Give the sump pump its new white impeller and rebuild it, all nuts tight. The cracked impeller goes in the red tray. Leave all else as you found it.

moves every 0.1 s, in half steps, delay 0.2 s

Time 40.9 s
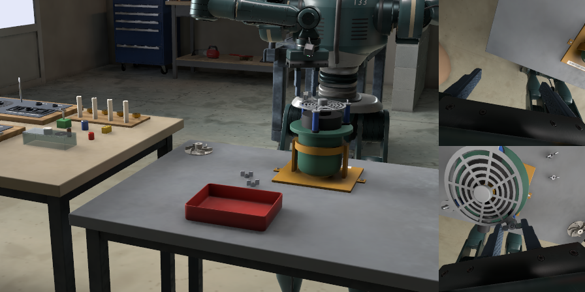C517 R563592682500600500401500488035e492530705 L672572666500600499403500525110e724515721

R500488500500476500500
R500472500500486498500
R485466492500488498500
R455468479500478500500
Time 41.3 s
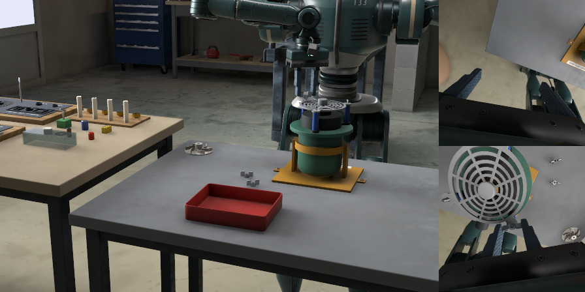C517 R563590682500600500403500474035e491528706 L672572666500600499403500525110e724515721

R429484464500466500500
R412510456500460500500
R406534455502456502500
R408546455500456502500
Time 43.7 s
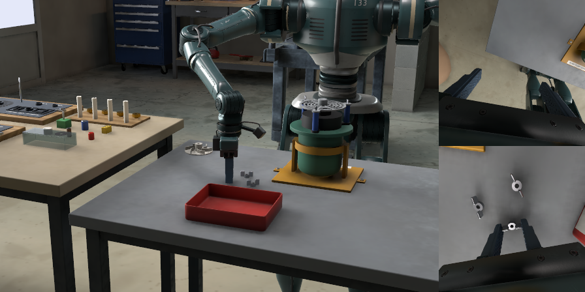C517 R507645653500600500495500400035e482558716 L673572666500600499403500525110e724516721

hold
hold
R502488500
R500470500
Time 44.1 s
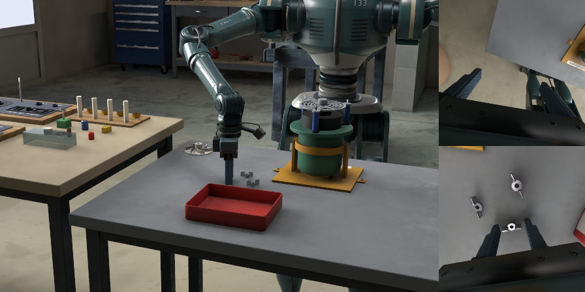C517 R507646653500600500495500400046e482559716 L672572666500600499403500525110e724516721

R504448502
R510428503
R523416503e490456503
R535412506
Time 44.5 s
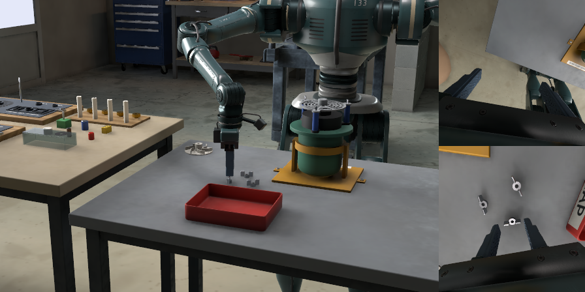C517 R509633653500600500495500400046e480554718 L672572666500600499403500525110e724516721

R548414510
R556418511
R564420510
R568426512
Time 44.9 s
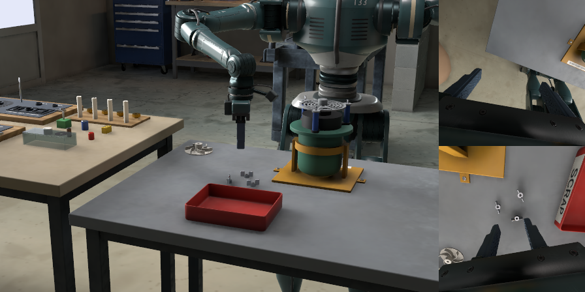C517 R519616655500600500495500400046e479545717 L672572666500600499403500525110e724515721

R572430513
R574434513
R578436513
R580440514500500500500e534464466
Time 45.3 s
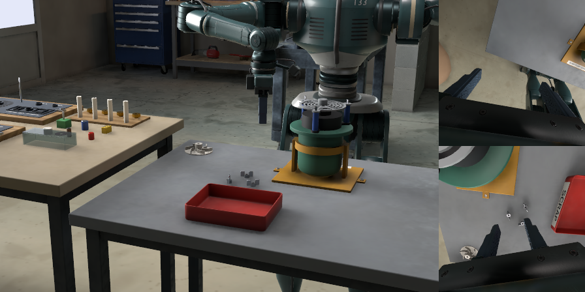C517 R536598659500600500495500400046e483538713 L672572666500600499403500525110e724515721

R585446516
R587450516
R590458515
R592468515
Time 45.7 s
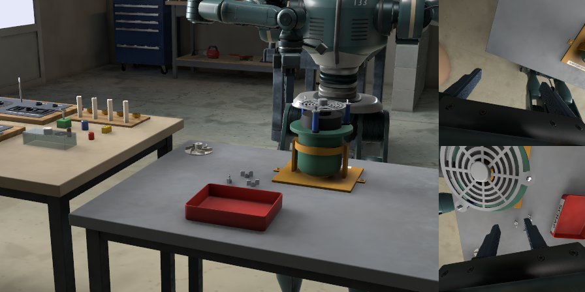C517 R555586663500600500495500400046e491531706 L672572666500600499403500525110e724515721

R584492514
R564520512
R539540507500500500500
R516542502
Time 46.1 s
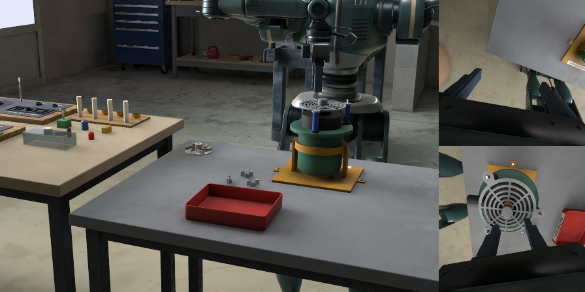C517 R572587666500600500495500400046e502530698 L673572666500600499403500525110e724515721

R502532500
R498522500
R500512500
R500504500
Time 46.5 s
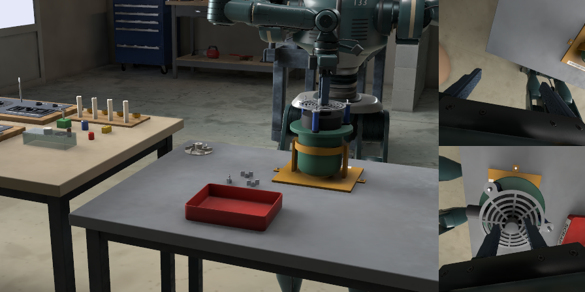C517 R573593666500600500495500400046e504533696 L672572666500600499403500525110e724515721

hold
hold
R500500500500500500460
R500500500500500500460
R500500500500500500460
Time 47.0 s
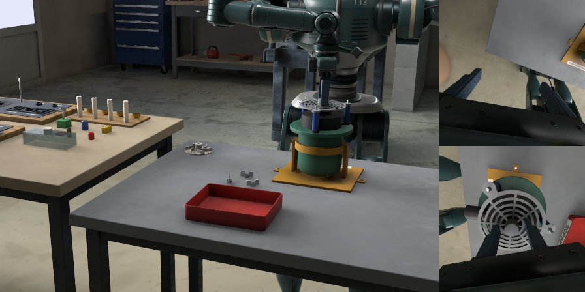C517 R573594666500600500495500400039e504533696 L672572666500600499403500525110e724515721

R500500500500500500465
hold
hold
R500486500
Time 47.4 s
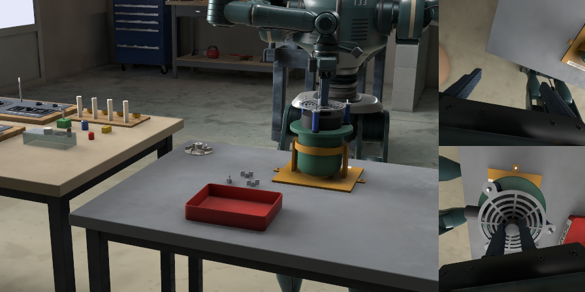C517 R573594666500600500495500400024e504533696 L672572666500600499403500525110e724515721

R500464500
R484448500
R454444500
R425458499e448478540
